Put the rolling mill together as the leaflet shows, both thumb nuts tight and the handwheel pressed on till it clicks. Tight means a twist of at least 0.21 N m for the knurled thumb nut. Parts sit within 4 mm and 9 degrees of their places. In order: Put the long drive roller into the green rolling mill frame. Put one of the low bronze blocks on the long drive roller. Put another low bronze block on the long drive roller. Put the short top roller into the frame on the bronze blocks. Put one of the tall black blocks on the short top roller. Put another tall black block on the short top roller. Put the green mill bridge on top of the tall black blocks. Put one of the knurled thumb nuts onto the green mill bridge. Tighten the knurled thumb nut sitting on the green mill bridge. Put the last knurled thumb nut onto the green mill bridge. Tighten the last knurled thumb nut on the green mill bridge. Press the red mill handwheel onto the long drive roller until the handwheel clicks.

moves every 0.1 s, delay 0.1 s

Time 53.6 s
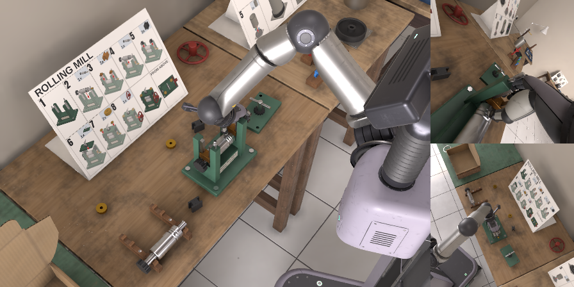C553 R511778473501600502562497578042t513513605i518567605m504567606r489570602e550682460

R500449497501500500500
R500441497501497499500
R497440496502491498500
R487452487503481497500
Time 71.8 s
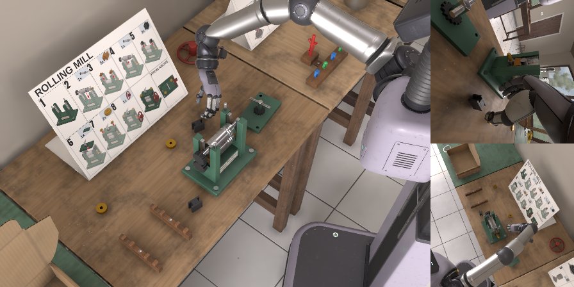C553 R492788497461589477549500413049t513509604i518571605m503571606r489571602e556709512

R499510498t500502500i500499500m500498500r501498500
R498520497t500506500i500495500m500495500r501495500
R496527496m500495500r500495500
R493527495i500495500m500495500r500495500
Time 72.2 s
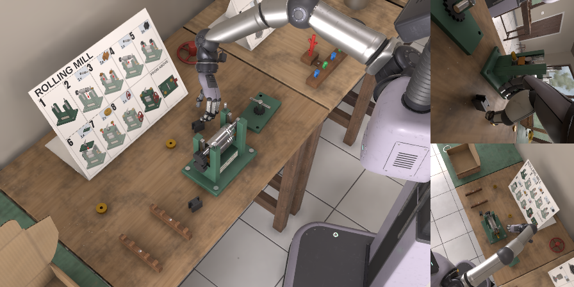C553 R491792497461589478549500413043t513512604i518568605m503568606r490568602e555711512

R492524494t500502500i500498500m500499500
R492520494t500511499i500494499m500496499
R495512496t500503500i500497500m500498500
R498506498t500511498i500492499m500495499
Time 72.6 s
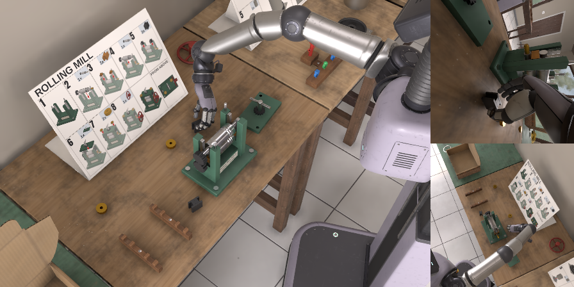C553 R488801495461589477549500413031t513519604i518563605m503564605r490565602e552720510

R500501499t500495500i500502500m500501500
hold
hold
Rt500505501i500495501m500494501r500506500
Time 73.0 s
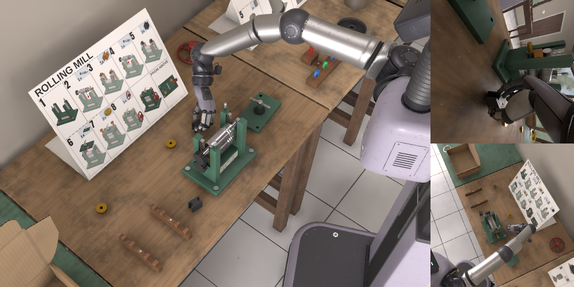C553 R488802495461589478549500413033t513517604i518563605m503563605r490564602e551722509

Rt498509501i501495501m499495501
Rt499510501i501495501m500494501
Rt500512500i500495500m500493499
Ri500494500m500492499
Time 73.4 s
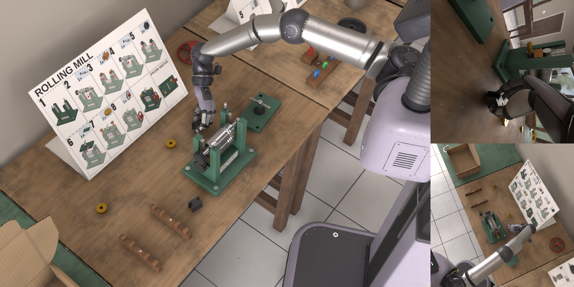C553 R488802495461589478549500413020t512525605i519558606m503558606r490570602e551722509

Rt501511498i499493499m500492498
Rt502517495i500493499m500491497
Rt502520494i499492498
Rm501492497
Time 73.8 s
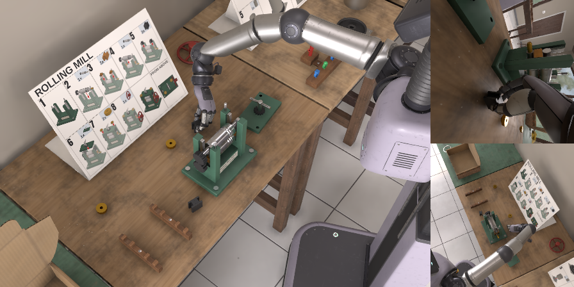C553 R488802495461589478549500413015t512527606i519556607m502555606r490570602e551722509

Rt501520494
hold
hold
R501490499
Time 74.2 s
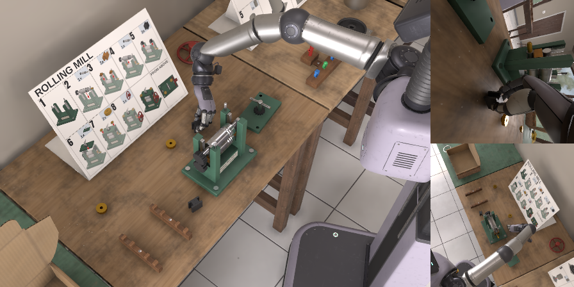C553 R488802495461589478549500413015t512528606i518556607m503556607r490570602e551722509

R500479499500501500500
R498462502500507501500e507467503
R496450504500514500500
R493441507500519500500
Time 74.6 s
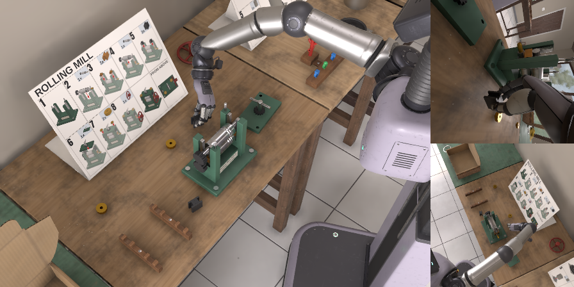C553 R487794495459589479545500411015t512528606i518556607m503556607r490570602e552717510

R492439509500522500500
R491440510500522500500
R492443510500521500500
R494454506500516500500
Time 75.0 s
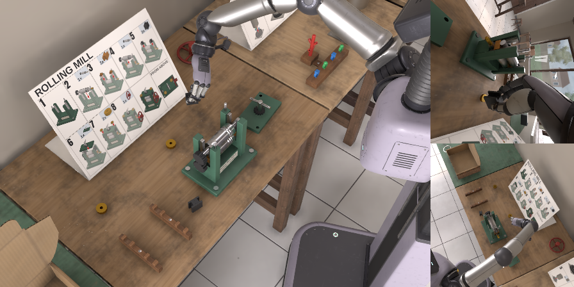C553 R483770500455589492517500401015t512528606i518556607m503556607r490570602e561697511

R497466503500512500500
R499481500
hold
hold
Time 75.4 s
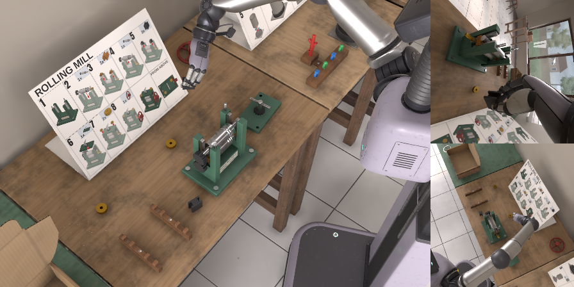C553 R482762501455589497506500400015t512528606i518556607m503556607r490570602e564692511

hold
hold
B501505497
B501514491
B502524485
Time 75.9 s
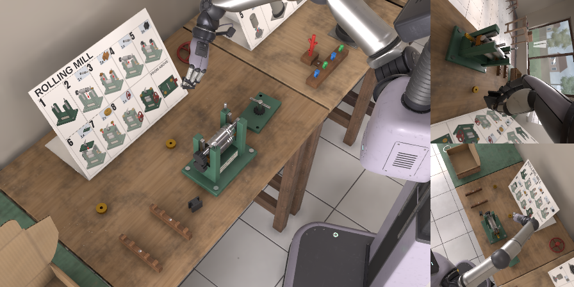C553 R482762501455589497506500400015t512528606i518556607m503556607r490570602e564692510

B504534480
B505543474
B506550469
B507556465
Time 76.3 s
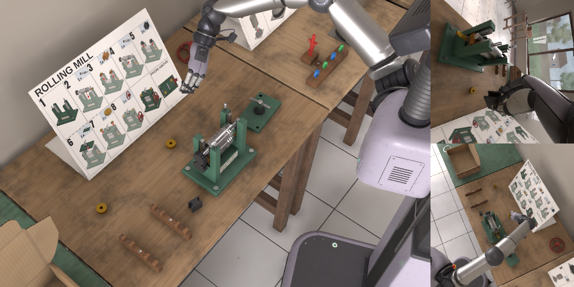C553 R482762496455589500500500400015t512528606i518556607m503556607r490570602e563692501

B508562462
R500499499 B509566459
B509568457
B509569457
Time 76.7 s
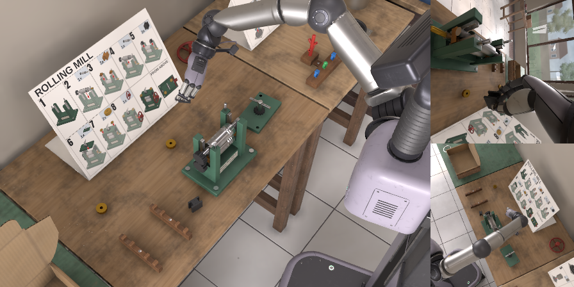C553 R480762487455589505489500401015t512528606i518556607m503556607r490570602e562692483

B509569457
B509567458
B508563461
B508558464
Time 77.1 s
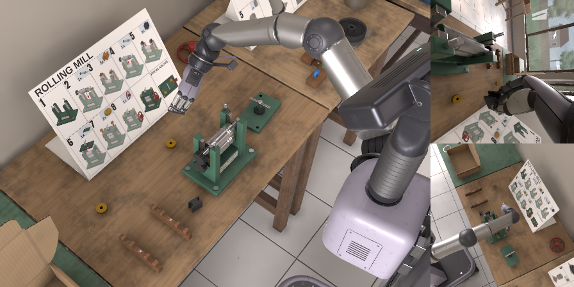C553 R477762477456589510477500403015t512528606i518556607m503556607r490570602e557692463

B507552467
B505545472
B504536477
B503527483
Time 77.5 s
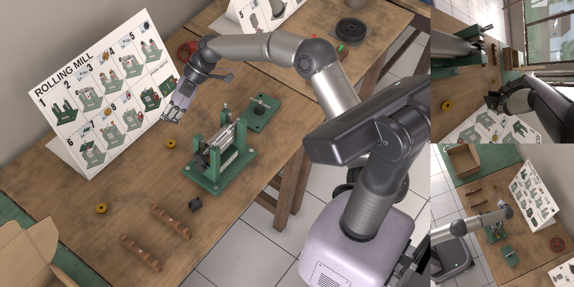C553 R473762470457589515467500406015t512528606i518556607m503556607r490570602e552692447

B502518489
hold
hold
hold
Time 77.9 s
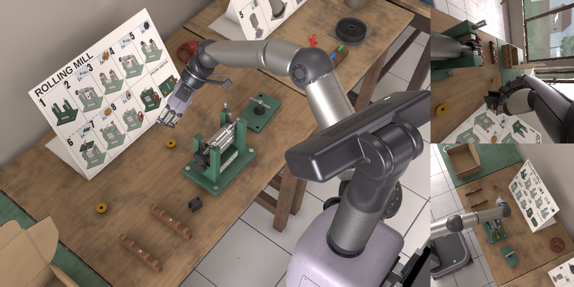C553 R471762467458589516464500407015t512528606i518556607m503556607r490570602e549692442

hold
hold
hold
hold
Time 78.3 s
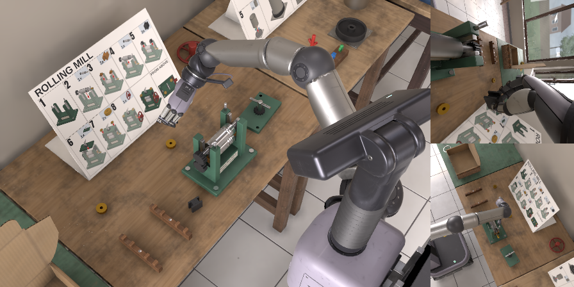C553 R472762468458589516464500407015t512528606i518556607m503556607r490570602e550692442

hold
R508495493500503500500
R516491487500506500500
R529487477500510500500
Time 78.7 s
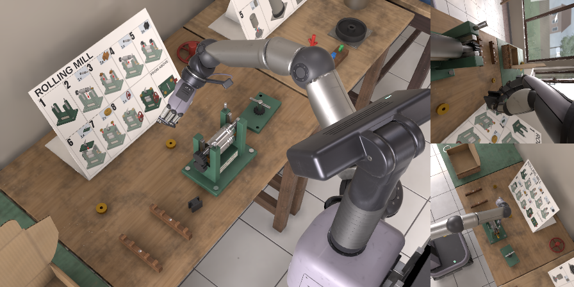C553 R473761467458589517462500407015t512528606i518556607m503556607r490570602e553689442

R540487469500513500500
R546489464500515500500
R546493465500516500500e549468478
R536500471500514499500
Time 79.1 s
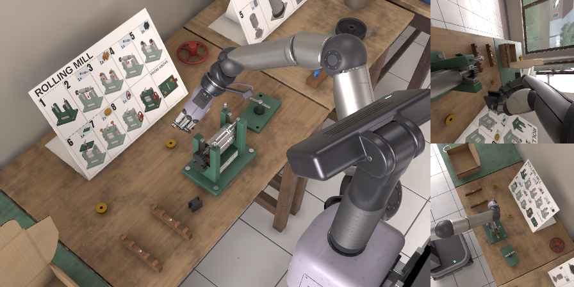C553 R487757457461589524448500415015t512528606i518556607m503556607r490570602e570676436

R524506480500511499500
R511506489
hold
R501500498
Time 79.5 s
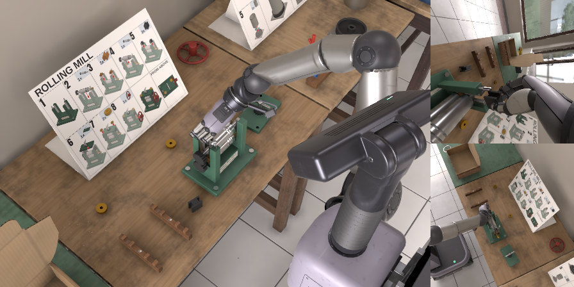C553 R495759451464589529438500422015t512528606i518556607m503556607r490570602e576673434

hold
R500499499
R500500499
R499503500500499500500
R499505500500498499500
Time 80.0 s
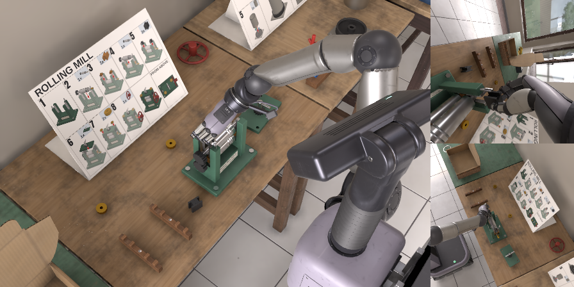C553 R496759451465589528438500422015t512528606i518556607m503556607r490570602e576673434

R499507500
R500508499501498499500
R500509498
R500510498
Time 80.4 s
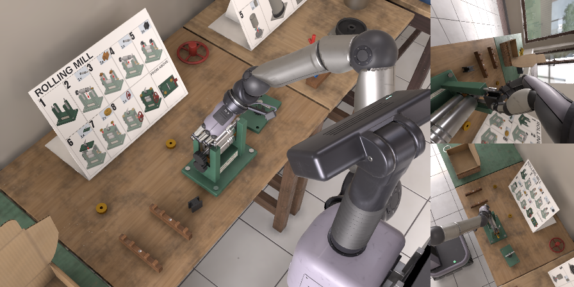C553 R496762452465589528439501421015t512528606i518556607m503556607r490570602e575675435

R500512499
R500514499
R500513499
R500511499
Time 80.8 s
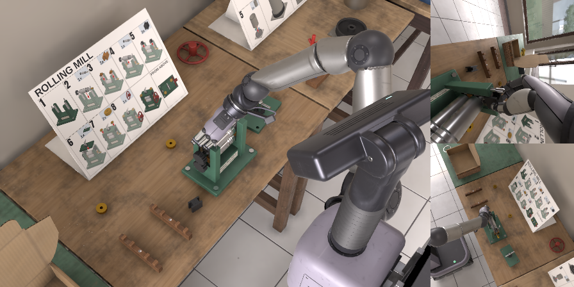C553 R496766452465589528440501420015t512528606i518556607m503556607r490570602e575677438

hold
hold
hold
Rt501492500i500507500m500507500
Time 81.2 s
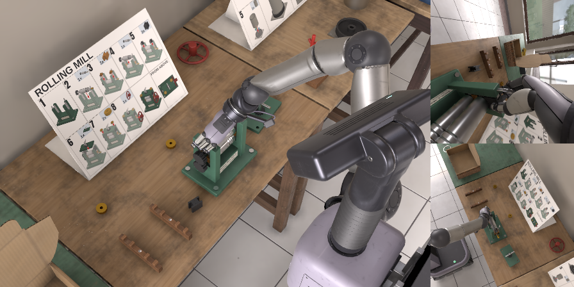C553 R496769452465589528440501420015t512528606i518557607m503556607r490570602e574679440

Rt503489500m500506500
Rt506489499i500507500m500506499
R500500498t503489499i500506500m500507500
Rt498492498i500503499m500504499
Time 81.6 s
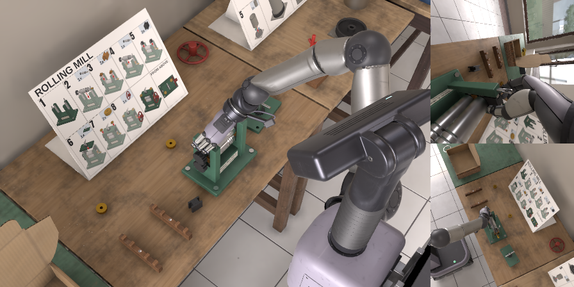C553 R496769451465589528440501420034t517517605i518565607m503563606r490570602e574679440

Rt496496499i500501499
Rt497500500
hold
Rt499502500
hold
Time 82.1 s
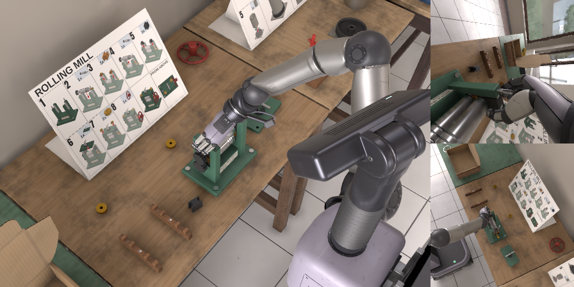C553 R496769451465589528440501420038t513515605i518565606m503566605r490570602e574679440

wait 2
Re510508508
Re517514513
Re520518515
Re518518514
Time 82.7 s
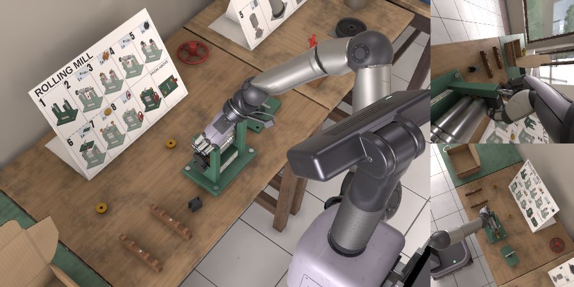C553 R496769451465589528440501420037t513515604i518565606m503566605r490570602e577681442

Re517517513
Re516518512
Re515519511
Re515520511
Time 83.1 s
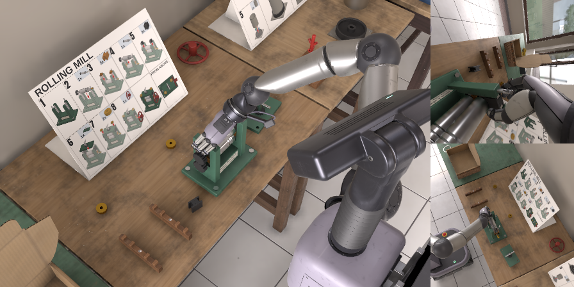C553 R496769451465589528440501420037t513515604i518565606m503566605r490570602e583687447

Re515521511
Re514523510
Re514525510
Re514527510
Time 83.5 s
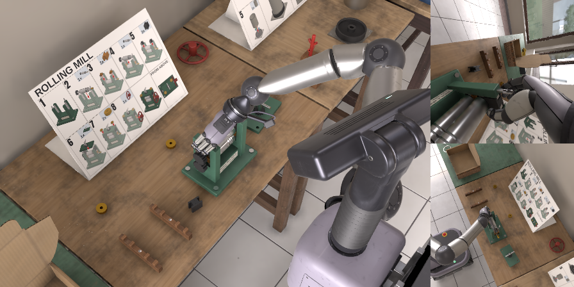C553 R496769451465589528440501420037t513515604i518565606m503566605r490570602e588695451

Re513529510
Re512530509
Re510532508
R501495498i499498500m501498500r500494500e511527505
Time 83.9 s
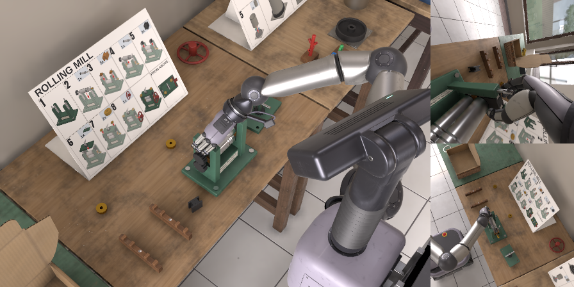C553 R496769451465589528440501420037t513515604i518565606m503566605r490570602e593704454

R505485495
R509471491500503501500
R510456489500511501500
R508454488500521500500
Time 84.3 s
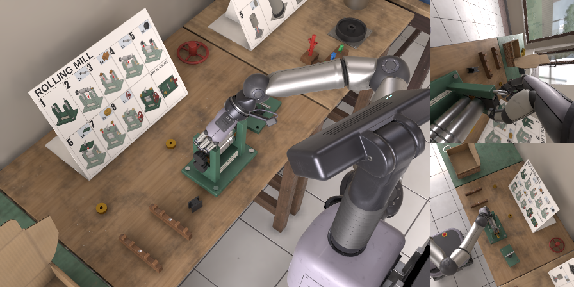C553 R497765450465589528439501421036t513515604i517564606m504564605r490565602e597711455

R501465487500530499500e506476490
R493483485500536500500e492468491
R487501483500538500500e477463492
R484513481499537501500
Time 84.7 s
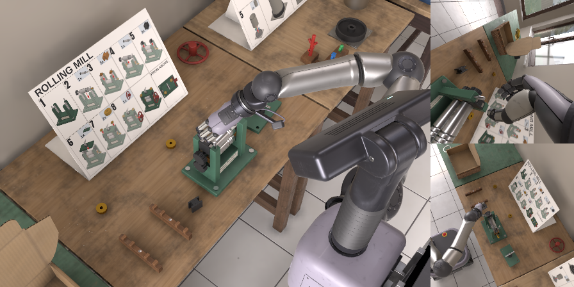C553 R499752446476589538417502444035t513515604i517564606m504564605r490564602e600703452

R482523478499538501500
R480529476500540501500
R478533474500541501500
R476536474500541502500
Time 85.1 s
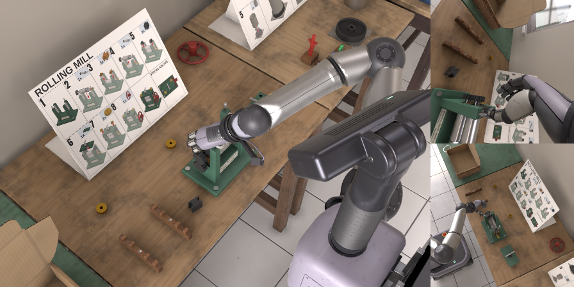C553 R494759440497589545401502488035t513515604i517564606m504564605r490564602e583690449

R477537474500541502500e409506482
R479539475501542502500e413516477
R480539475501542501500e420525474
R482539477501541501500
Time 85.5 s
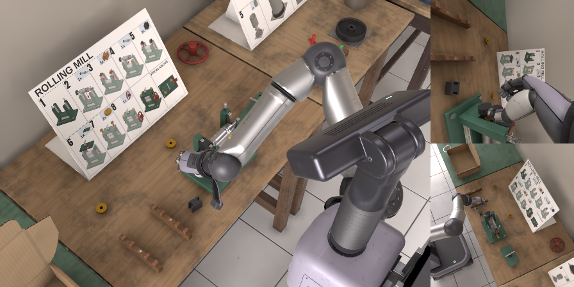C553 R487772431518589541408501538035t513515604i517564606m504564605r490564602e551690442

R487535482500536501500
R493530488500530501500
R497519493500519500500
hold
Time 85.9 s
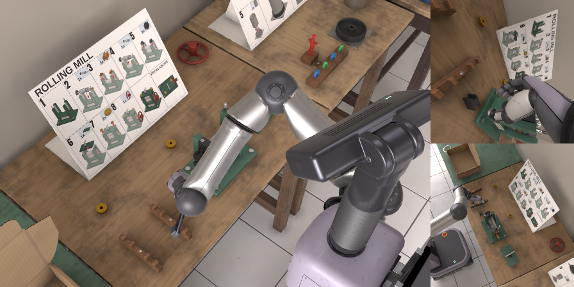C553 R483785424534589530435500576035t513515604i517564606m504564605r490564602e530701432

hold
hold
R502510501
R503520503500500501500e496514503
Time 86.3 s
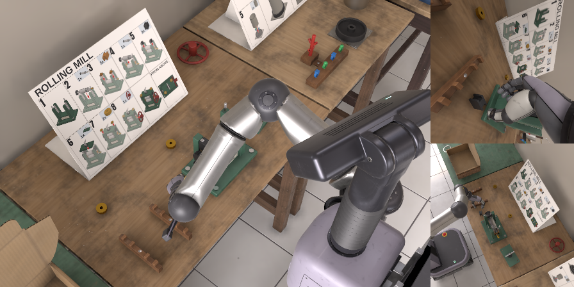C553 R482788423537589527441500581035t513515604i517564606m504564605r490564602e528703431

R505528504e496517504
R506528505e497516504
R508525505e497515503
R508520505
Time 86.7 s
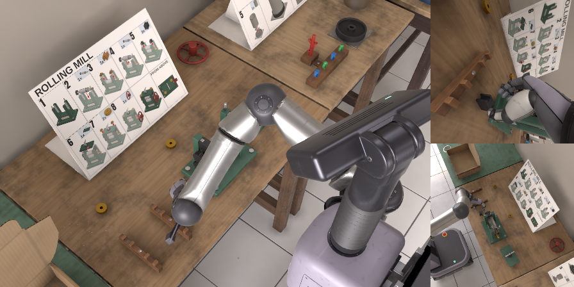C553 R484797425536589527441500581035t513515604i517564606m504564605r490564602e526709432

R506513503
hold
hold
hold
